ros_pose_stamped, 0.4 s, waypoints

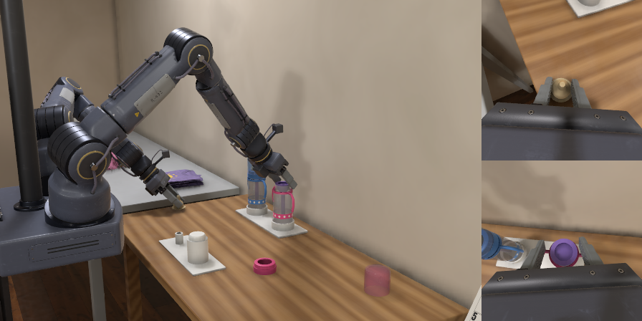R 663 -77 146, 65 12 -75, 19 -98 0, 60. L 454 257 26, 60 -34 -72, -49 -87 0, 33. Base. Camera -165 -1463 595, 43 87 -23, 89 -45 -2
right_pose: {position: {x: 0.6631, y: -0.0767, z: 0.1460}, orientation: {x: -0.930, y: -0.087, z: -0.355, w: 0.033}}
right_gripper: {position: 0.0598}
left_pose: {position: {x: 0.4544, y: 0.2574, z: 0.0263}, orientation: {x: 0.898, y: -0.233, z: 0.361, w: 0.094}}
left_gripper: {position: 0.0327}
base: {forward: 0.0000, left: 0.0000, turn_left: 0.000}

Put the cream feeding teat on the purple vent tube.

right_pose: {position: {x: 0.6316, y: -0.0903, z: 0.1817}, orientation: {x: -0.934, y: -0.101, z: -0.341, w: 0.037}}
right_gripper: {position: 0.0778}
left_pose: {position: {x: 0.4651, y: 0.2122, z: 0.0900}, orientation: {x: 0.898, y: -0.233, z: 0.361, w: 0.094}}
left_gripper: {position: 0.0298}
base: {forward: -0.0001, left: 0.0001, turn_left: 0.000}
